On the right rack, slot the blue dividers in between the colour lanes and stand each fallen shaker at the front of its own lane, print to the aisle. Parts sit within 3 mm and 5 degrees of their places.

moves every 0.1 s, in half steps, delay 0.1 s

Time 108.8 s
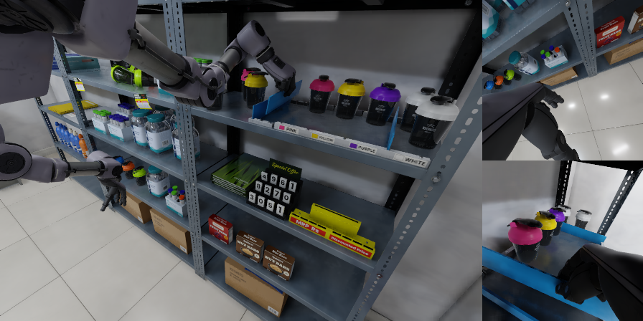C530 R546545457516593534587503450000t514542624i521555626m505554625r488541557l473539553e476529389 L369668433480587454483451414096t515512623i526395624m505394625r484394622l460398603e357572367

R536488396490468509500
R539494385490466503500
R543496381492470496500
R547496385494484492500
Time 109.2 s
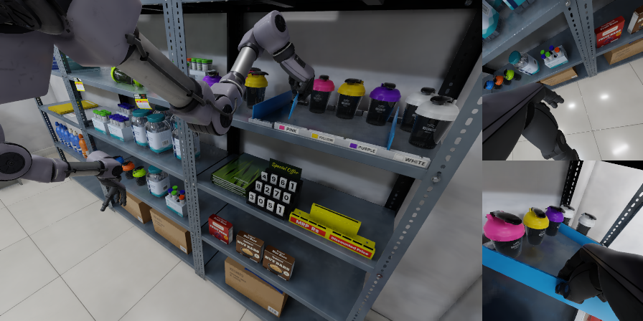C530 R554543433505595530596504471000t514542624i521555626m505554625r488542556l472540551e486542375 L369668432480587454483451414096t515512623i526395624m505394625r484394622l460398603e357572367

R556498389495502488500
R564502398499520488500
R573506408505536486500
R574510428509540485500
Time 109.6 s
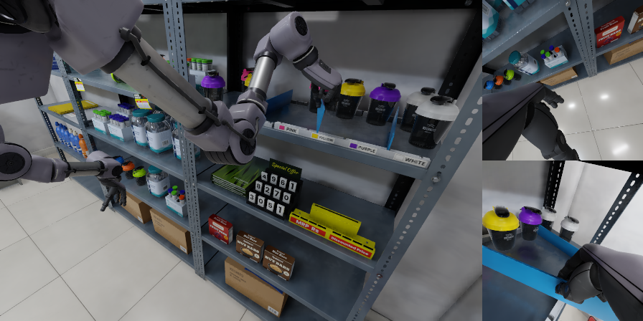C530 R567544409514595527594496466000t514542624i521555626m505554625r488542556l472540551e499550354 L369668432480587454483451414096t515512623i526395624m505394625r484394622l460398603e357572367

R571516446513534487500
R558520465511524489500
R539518482508514494500
R522514493504508498500i498479490r500501500
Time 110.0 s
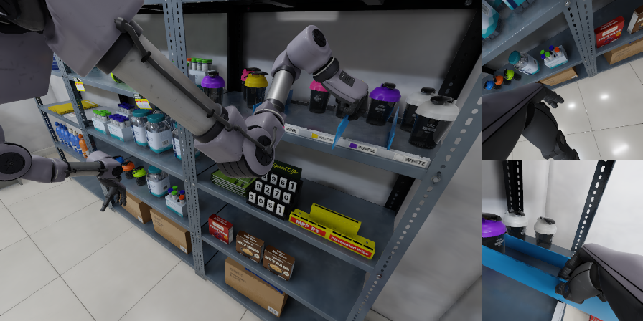C530 R582547399529591530583492445000t514542624i521555626m505554625r488542556l472540551e506550342 L369668432480587454483451414096t515512623i526395624m505394625r484394622l460398603e357572367

hold
hold
hold
R502500508498500500500
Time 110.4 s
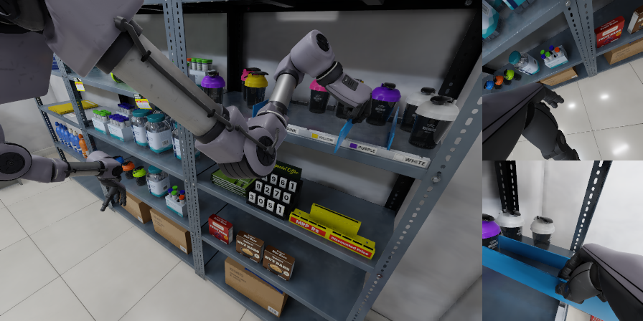C530 R583549398530590531582492443000t514542624i521554626m505554625r488543556l472540551e507549341 L369668432480587454483451414096t515512623i526395624m505394625r484394622l460398603e357572367

R509502516496500500500
R518502529494498500500
R526502539492498500500
R533502550
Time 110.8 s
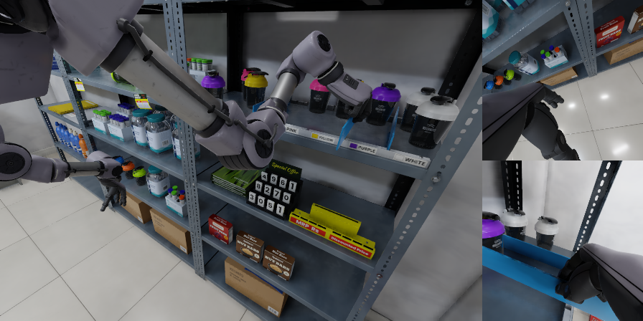C530 R586549403529592527582490444000t514542624i521554626m505554625r488543556l472540551e507548346 L369668432480587454483451414096t515512623i526395624m505394625r484394622l460398603e357572367

R537502558498500500500
R540502560
R537500556
R533500548
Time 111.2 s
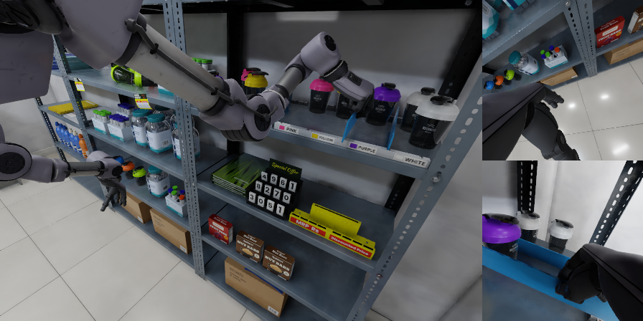C530 R595550415529592525582490444000t514542624i521554626m505554625r488543556l472540551e506539360 L369668433480587454483451414096t515512623i526395624m505394625r484394622l460398603e357572367

R528500540
R520500529
R511500515
R504502506
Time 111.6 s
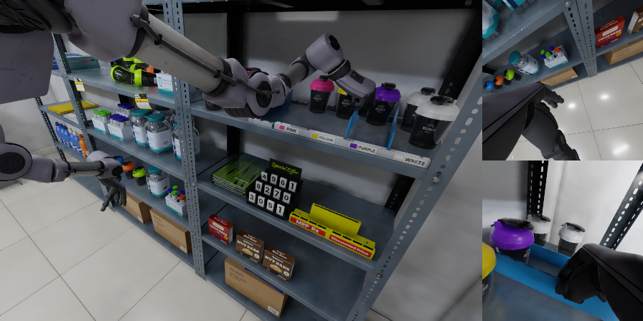C530 R600550423529592526582490444000t514542624i521554626m505554625r488543556l472540551e507529370 L369668433480587454483451414096t515512623i526395624m505394625r484394622l460398603e357572367

R502500504
hold
hold
hold
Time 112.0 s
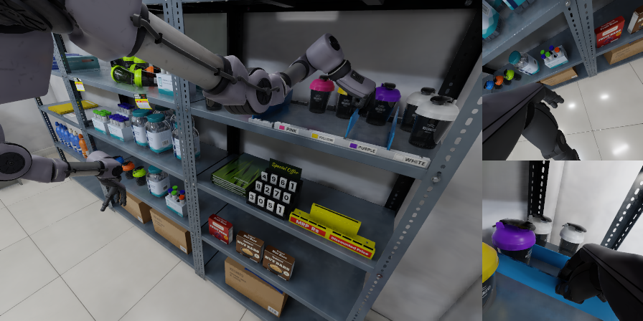C530 R600550424529592526582490444000t514542624i521554626m505554625r488543556l472540551e507528371 L369668432480587454483451414096t515512623i526395624m505394625r484394622l460398603e357572367

R502500500
hold
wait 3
R500502500500502502500
R500502500500504504500
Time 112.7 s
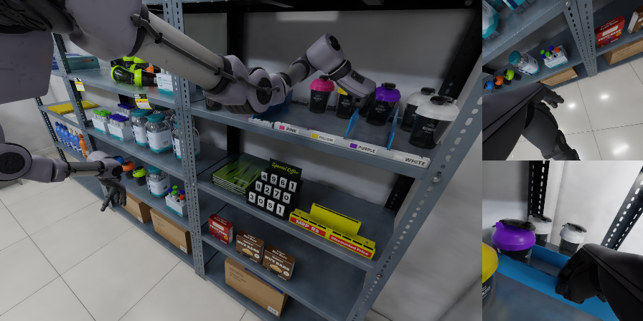C530 R601550424529592526582490444000t514542624i521554626m505554625r488543556l472540551e507528371 L369668432480587454483451414096t515512623i526395624m505394625r484394622l460398603e357572367

R500502500
R500502502498500502500
R500504502496500502500
R502502504496500502500
